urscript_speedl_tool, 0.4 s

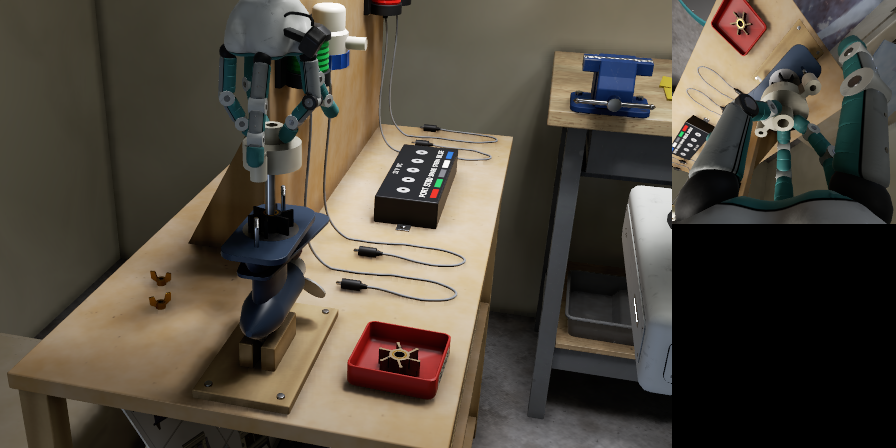R -68 303 913, 0 100 0, -91 0 41, 21, tips 0 -18 146, 89 -29 145, 10 14 146, -12 16 146, -95 -31 143. Base. Camera 606, 1 42 91, 100 -2 0

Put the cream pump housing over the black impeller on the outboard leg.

speedl(in_tool([0.003, 0.005, 0.045, -0.03, -0.03, 0.04]), a=5)
rq_move(245)
set_thumb([0.000, 0.000, 0.000])
set_index([0.000, 0.000, 0.000])
set_middle([0.000, 0.000, 0.000])
set_ring([0.000, 0.000, 0.000])
set_little([0.000, 0.000, 0.000])
set_base([0.000, 0.000, 0.000])
